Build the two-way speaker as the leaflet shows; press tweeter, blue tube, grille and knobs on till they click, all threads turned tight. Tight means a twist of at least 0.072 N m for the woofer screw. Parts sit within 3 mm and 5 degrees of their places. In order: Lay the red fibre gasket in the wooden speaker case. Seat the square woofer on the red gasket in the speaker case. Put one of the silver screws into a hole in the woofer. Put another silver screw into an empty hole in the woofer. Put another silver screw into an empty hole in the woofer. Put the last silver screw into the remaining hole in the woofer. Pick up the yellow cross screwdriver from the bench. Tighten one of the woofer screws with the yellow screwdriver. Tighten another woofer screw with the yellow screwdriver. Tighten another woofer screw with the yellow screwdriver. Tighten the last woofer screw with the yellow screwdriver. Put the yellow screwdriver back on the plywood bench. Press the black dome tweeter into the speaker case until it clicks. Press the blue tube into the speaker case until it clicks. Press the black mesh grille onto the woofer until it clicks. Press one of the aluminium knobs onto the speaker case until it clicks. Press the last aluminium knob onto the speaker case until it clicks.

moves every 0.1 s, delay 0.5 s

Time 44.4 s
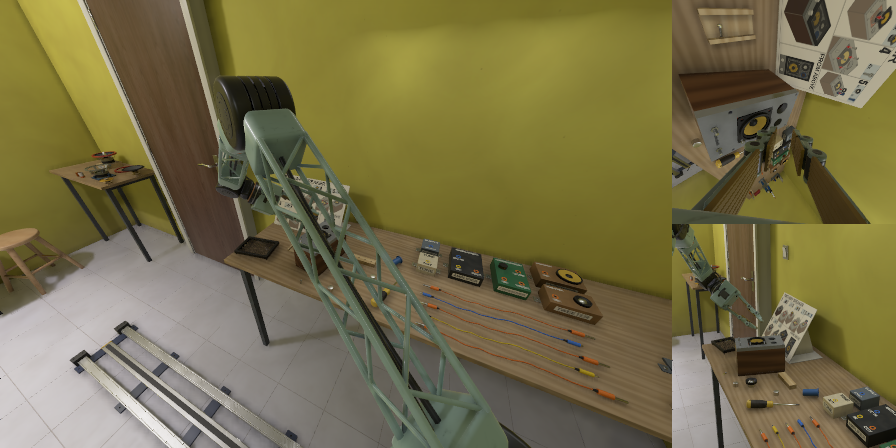C532 R470625459581556518536428559030e461513365 E476532

R483516510518523517500
R484518509517524516500
R487521509515525515500
R489522507514526515500
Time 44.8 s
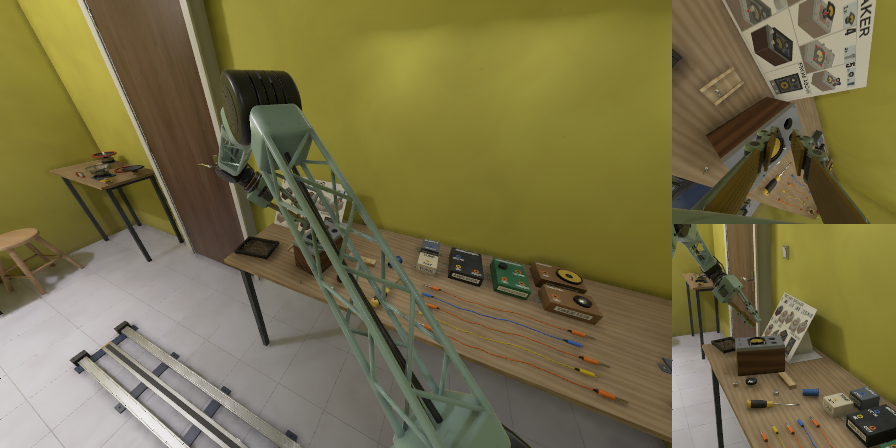C532 R461627464569571516568430520030e464511366 E476532

R491523506513527515500
R492523504512528515500
R494524504510528515500
R496523502509529514500
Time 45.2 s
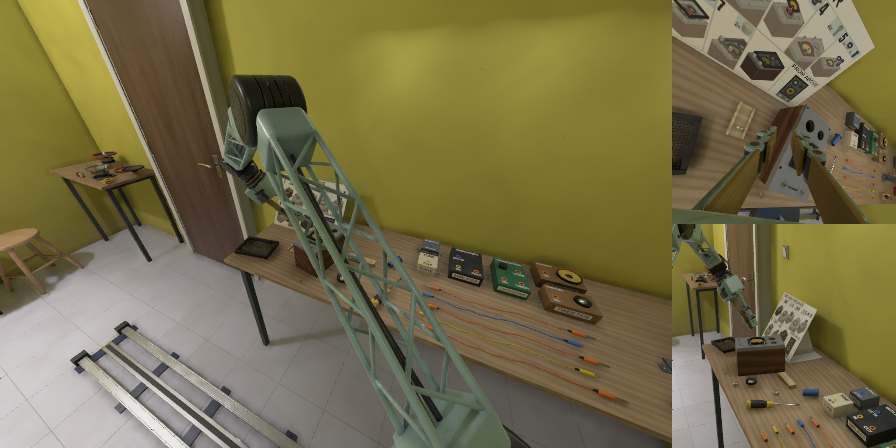C532 R453633468556582513582448475030e466513368 E476532

R497522502508529514500
R497523501507529514500
R498522501506530514500
R499523501505531514500
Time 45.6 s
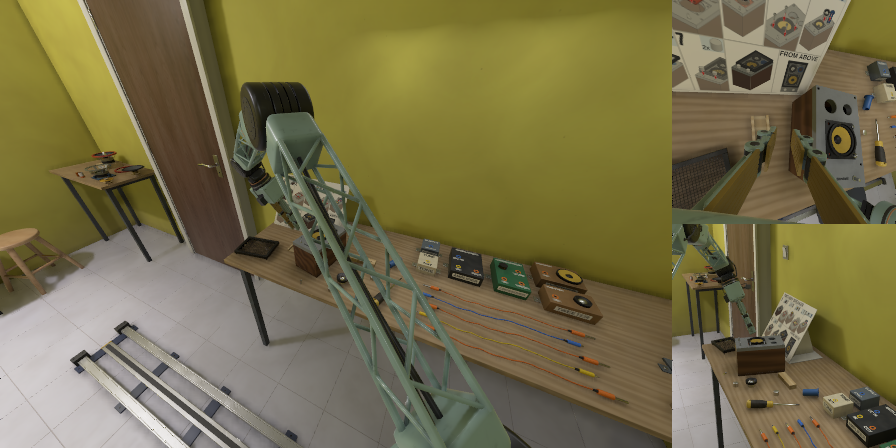C532 R449643471543590509570473433030e469515373 E476532

R500522500504531513500
R499521500502531512500
R500521500501531512500
R500520500501529511500
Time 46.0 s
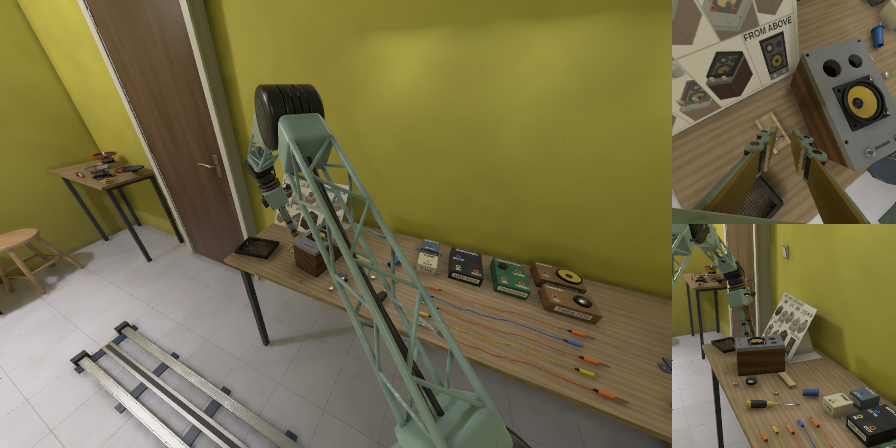C532 R447653472528596504535494407030e474516377 E476532

R500516499501523509500
R500512499501515506500
R500505500501507503500
R501501500
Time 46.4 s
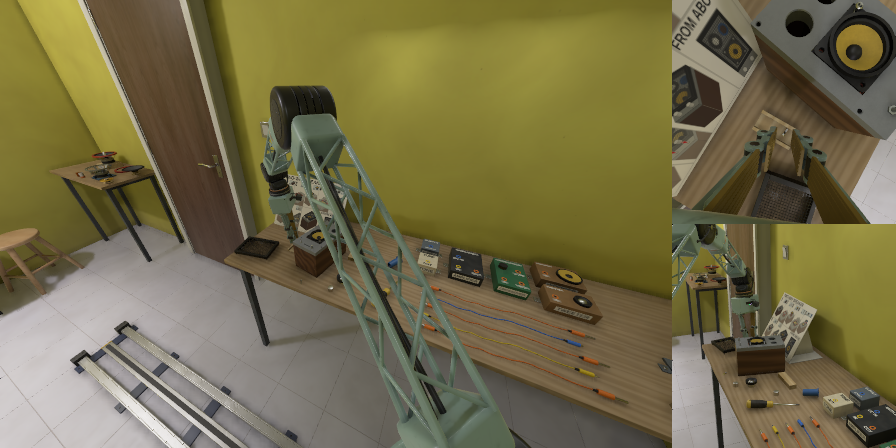C532 R446662472512599500488502401030e480517380 E476532

hold
hold
hold
R500501500499500500488
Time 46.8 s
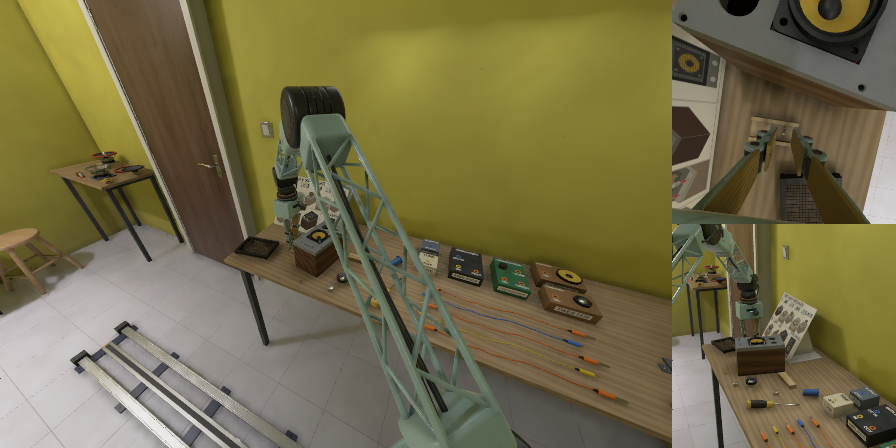C532 R446668472501600500458500409030e485517383 E476532

R500503500
R500505500
R500506500
R500506500
R500506500
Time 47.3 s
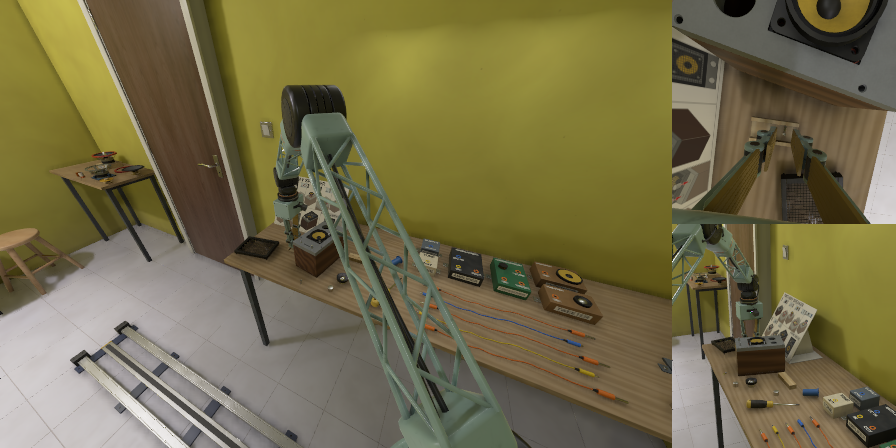C532 R446668472500600500458500409030e486517383 E476532

R500505500
R500505500
R500505500
R500505500
